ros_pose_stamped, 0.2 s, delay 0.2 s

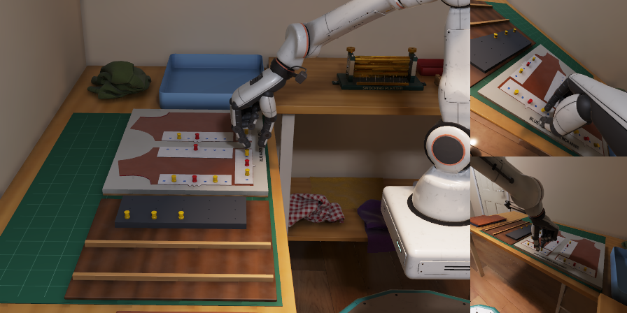R 512 -205 65, -7 0 -100, 100 0 -7, 6, tips 21 47 177, 22 86 178, 9 62 105, -14 57 94, -30 56 84. Base. Camera 562 1293 785, 0 -89 -46, -100 0 1
pose: {position: {x: 0.5116, y: -0.2048, z: 0.0651}, orientation: {x: -0.705, y: -0.708, z: 0.025, w: 0.026}}
gripper: {position: 0.0059}
thumb: {thumb_x: 0.0215, thumb_y: 0.0468, thumb_z: 0.1769}
index: {index_x: 0.0222, index_y: 0.0857, index_z: 0.1782}
middle: {middle_x: 0.0092, middle_y: 0.0623, middle_z: 0.1051}
ring: {ring_x: -0.0137, ring_y: 0.0574, ring_z: 0.0936}
little: {little_x: -0.0303, little_y: 0.0556, little_z: 0.0845}
base: {forward: 0.0000, left: 0.0000, turn_left: 0.000}

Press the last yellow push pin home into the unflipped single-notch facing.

pose: {position: {x: 0.5111, y: -0.2052, z: 0.0497}, orientation: {x: -0.705, y: -0.708, z: 0.027, w: 0.022}}
gripper: {position: 0.0062}
thumb: {thumb_x: 0.0212, thumb_y: 0.0464, thumb_z: 0.1771}
index: {index_x: 0.0220, index_y: 0.0864, index_z: 0.1783}
middle: {middle_x: 0.0091, middle_y: 0.0621, middle_z: 0.1050}
ring: {ring_x: -0.0137, ring_y: 0.0574, ring_z: 0.0937}
little: {little_x: -0.0295, little_y: 0.0558, little_z: 0.0848}
base: {forward: 0.0002, left: 0.0000, turn_left: 0.000}
